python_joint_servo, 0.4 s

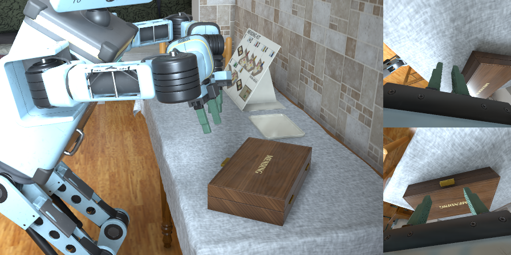R joints 130 23 -94 118 80 -93 115, 457 -69 169, 30 -11 -95, 34 94 0, 68. L joints 123 48 -92 119 -88 71 139, 461 136 142, 8 -30 -95, 92 -34 18, 20. Torso joints 347. Base. Camera 488 -1304 658, -7 93 -37, 100 7 -1
right.servo_j([2.276, 0.402, -1.642, 2.058, 1.403, -1.627, 2.002])
right.gripper.move(0.068)
left.servo_j([2.155, 0.838, -1.611, 2.085, -1.530, 1.236, 2.432])
left.gripper.move(0.020)
torso.move(0.347)
base.move(0.000, 0.000, 0.000)

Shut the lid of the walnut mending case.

right.servo_j([2.312, 0.397, -1.622, 2.057, 1.449, -1.645, 2.003])
left.servo_j([2.160, 0.838, -1.608, 2.087, -1.527, 1.239, 2.433])
torso.move(0.344)
